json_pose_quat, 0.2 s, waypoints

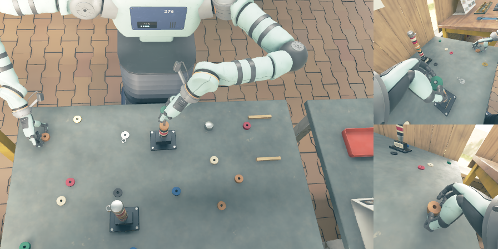R 400 -436 9, 8 47 -88, 99 -16 0, 25, tips 13 13 90, 13 66 92, 5 37 63. L 429 0 251, -36 -33 -87, -85 49 16, 16, tips 14 -19 91, 14 -58 92, 5 -37 57. Base. Camera 899 -55 1142, -42 13 -90, 9 99 10
{"right": {"position": [0.400, -0.436, 0.009], "rotation": [0.157, -0.740, -0.627, -0.186], "gripper": 0.025, "thumb": [0.013, 0.013, 0.090], "index": [0.013, 0.066, 0.092], "middle": [0.005, 0.037, 0.063]}, "left": {"position": [0.429, 0.000, 0.251], "rotation": [0.249, 0.501, -0.828, 0.051], "gripper": 0.016, "thumb": [0.014, -0.019, 0.091], "index": [0.014, -0.058, 0.092], "middle": [0.005, -0.037, 0.057]}, "base": [0.000, 0.000, 0.000]}

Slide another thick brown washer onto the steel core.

{"right": {"index": [0.013, 0.065, 0.092]}, "left": {"position": [0.429, 0.000, 0.250], "gripper": 0.013, "thumb": [0.014, -0.021, 0.090], "index": [0.014, -0.055, 0.091]}}
